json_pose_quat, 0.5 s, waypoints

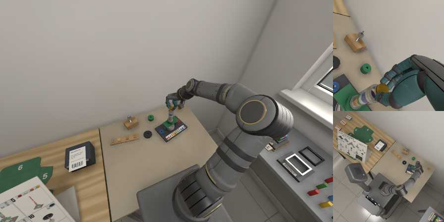R 486 -110 199, 2 4 -100, 90 43 3, 16, tips 13 23 105, 19 51 106, 3 51 105. Base. Camera 12 126 750, 62 -27 -74, -40 -92 0
{"arm": {"position": [0.486, -0.110, 0.199], "rotation": [0.003, -0.535, -0.845, -0.022], "gripper": 0.016, "thumb": [0.013, 0.023, 0.105], "index": [0.019, 0.051, 0.106], "middle": [0.003, 0.051, 0.105]}, "base": [0.000, 0.000, 0.000]}

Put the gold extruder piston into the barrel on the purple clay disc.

{"arm": {"position": [0.487, -0.111, 0.193], "rotation": [0.004, -0.535, -0.844, -0.026], "gripper": 0.001, "thumb": [0.014, 0.032, 0.102], "index": [0.018, 0.044, 0.104], "middle": [0.003, 0.049, 0.104]}}
